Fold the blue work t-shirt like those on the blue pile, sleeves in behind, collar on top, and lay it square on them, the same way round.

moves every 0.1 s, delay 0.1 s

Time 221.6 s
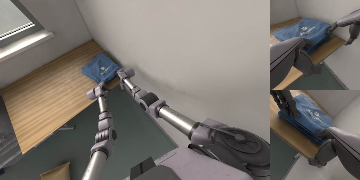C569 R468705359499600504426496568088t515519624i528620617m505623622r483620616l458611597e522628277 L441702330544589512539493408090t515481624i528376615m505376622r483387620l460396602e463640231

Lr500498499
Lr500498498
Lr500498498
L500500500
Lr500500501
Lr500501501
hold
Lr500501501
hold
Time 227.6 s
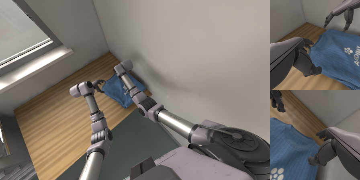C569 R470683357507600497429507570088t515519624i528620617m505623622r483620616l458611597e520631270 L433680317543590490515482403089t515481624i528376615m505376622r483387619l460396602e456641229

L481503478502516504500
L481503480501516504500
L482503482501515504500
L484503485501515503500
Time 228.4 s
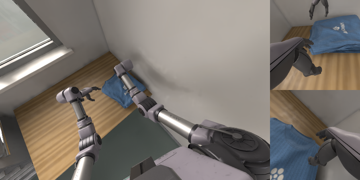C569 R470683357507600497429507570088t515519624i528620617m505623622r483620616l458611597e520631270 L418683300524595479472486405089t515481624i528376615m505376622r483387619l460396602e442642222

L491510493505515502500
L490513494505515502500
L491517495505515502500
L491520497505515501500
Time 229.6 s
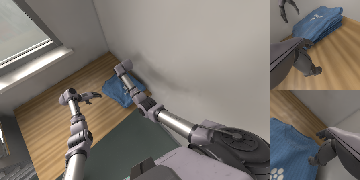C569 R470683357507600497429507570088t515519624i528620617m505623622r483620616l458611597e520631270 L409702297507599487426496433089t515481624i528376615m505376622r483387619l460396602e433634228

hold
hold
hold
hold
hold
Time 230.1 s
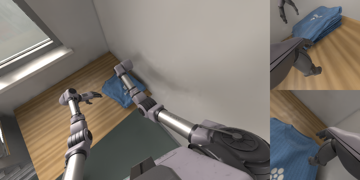C569 R470683357507600497429507570088t515519624i528620617m505623622r483620616l458611597e520631270 L409703297507599488425497434089t515481624i528376615m505376622r483387619l460396602e432634228

hold
L501501500
L502503500
L502504501
L503505502
L503504503
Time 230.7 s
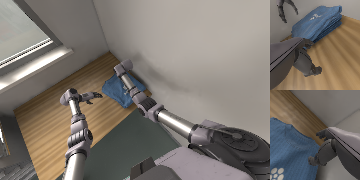C569 R470683356507600497429507570088t515519624i528620617m505623622r483620616l458611597e520631270 L409704297507599488425497434089t515481624i528376615m505376622r483387619l460396602e433634229

L503504502499500500500
L503504502
L503504502
L504503503
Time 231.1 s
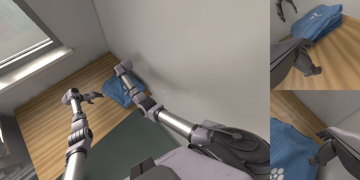C569 R470683357507600497429507570088t515519624i528620617m505623622r483620616l458611597e520631270 L411706298507599487425496434089t515481624i528376615m505376622r483387619l460396602e433633231

L504503503
L504502504
L504501504
L504501504
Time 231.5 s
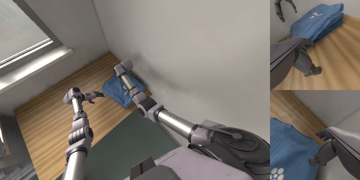C569 R470683357507600497429507570088t515519624i528620617m505623622r483620616l458611597e520631270 L412707299507599487425496434089t515481624i528376615m505376622r483387619l460396602e434632232

L504500504
L504499504
L504499504
L504499504
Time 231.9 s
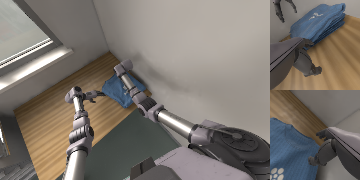C569 R470683357507600497429507570088t515519624i528620617m505623622r483620616l458611597e520631270 L414707301507599487425496434089t515481624i528376615m505376622r483387619l460396602e435631234

L504498504
L504498504
L504498504
L504498504
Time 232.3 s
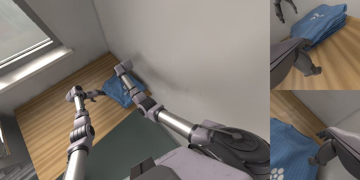C569 R470683356507600497429507570088t515519624i528620617m505623622r483620616l458611597e520631270 L416706303507599487425496434089t515481624i528376615m505376622r483387619l460396602e436631235

L504497503
L503497503
L503497503
L503496504
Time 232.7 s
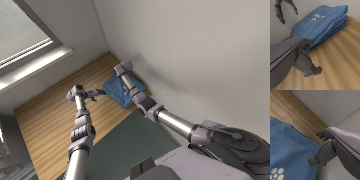C569 R470683356507600497429507570088t515519624i528620617m505623622r483620616l458611597e520631270 L417705304507599487425496434089t515481624i528376615m505377622r483387619l460396602e437631235

L503497504
L503497503
L503497503
L504497504
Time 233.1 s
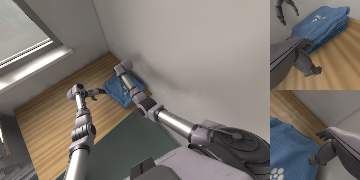C569 R470683357507600497429507570088t515519624i528620617m505623622r483620616l458611597e520631270 L418704306507599487425496434089t515481624i528376615m505377622r483387619l460396602e438630236

L505498504
L505498504
L505498504
L504499504499499501500
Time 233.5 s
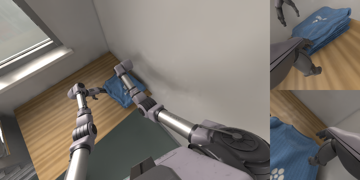C569 R470683356507600497429507570088t515519624i528620617m505623622r483620616l458611597e520631270 L420703307507599487425496434088t515481624i528376615m505379623r483387619l460396602e439630237

L504499504
L500500500500500500500
L499501499
hold
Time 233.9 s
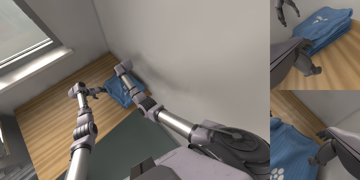C569 R470683357507600497429507570088t515519624i528620617m505623622r483620616l458611597e520631270 L421702308506599487425496434089t515481624i528376615m505377622r483387619l460396602e440630237

hold
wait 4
L501500500
L502499501
L503499503
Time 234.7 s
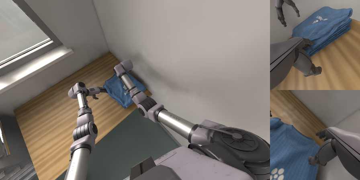C569 R470683357507600497429507570088t515519624i528620617m505623622r483620616l458611597e520631270 L421702308506599486425496434090t515481624i528376615m505376622r483387619l460396602e439630237

L504498504
L504498504501501500500
L504499504
L504500505
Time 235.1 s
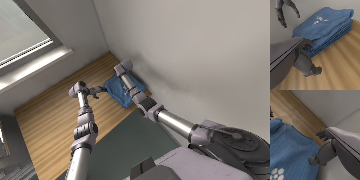C569 R470683357507600497429507570088t515519624i528620617m505623622r483620616l458611597e520631270 L423702310506599487425496434090t515481624i528376615m505377622r483387619l460396602e440630238

L504499505
L504499504
L504500504
L504500504
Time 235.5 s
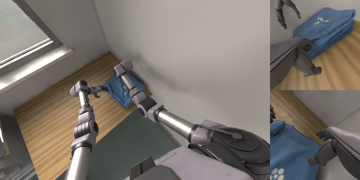C569 R470683356507600497429507570088t515519624i528620617m505623622r483620616l458611597e520631270 L424702311506599487425496434090t515481624i528376615m505377622r483387619l460396602e441629239

L504500504
hold
L502500501
hold
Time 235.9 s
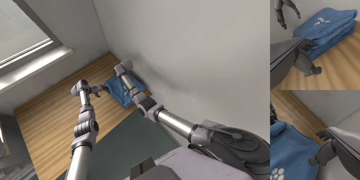C569 R470683356507600497429507570088t515519624i528620617m505623622r483620616l458611597e520631270 L426702313506599487425496434090t515481624i528376615m505377622r483387619l460396602e441628241

hold
hold
L499500499
L498499498
L496498497
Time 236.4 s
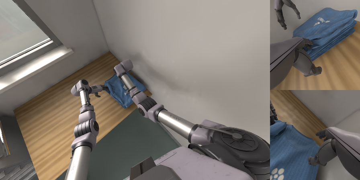C569 R470683357507600497429507570088t515519624i528620617m505623622r483620616l458611597e520631270 L426701313506599487425496434090t515481624i528376615m505377622r483387619l460396602e442628241

L494496495
L492495492
L491494491500499500500
L490494491
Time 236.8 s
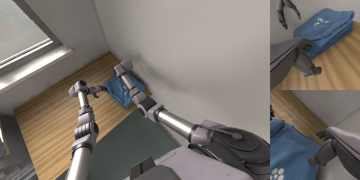C569 R470683357507600497429507570088t515519624i528620617m505623622r483620616l458611597e520631270 L423700310506599487425496434090t515481624i528376615m505376622r483387619l460396602e441630238

L491494491
L491494491500499500500
L491494490
L492493490
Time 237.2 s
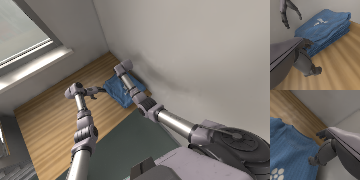C569 R470683357507600497429507570088t515519624i528620617m505623622r483620616l458611597e520631270 L419697306506599488426496433090t515481624i528376615m505376622r483387619l460396602e440633234

L492494490499499499500
L492493490
L492493490500499500500
L494495491
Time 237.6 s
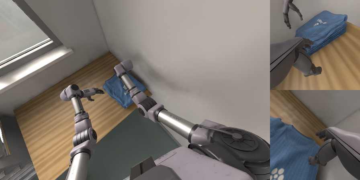C569 R470683357507600497429507570088t515519624i528620617m505623622r483620616l458611597e520631270 L415694302507599487427496432090t515481624i528376615m505376622r483387619l460396602e438636230

L495496493500499500500
L496496496
L498498497
hold
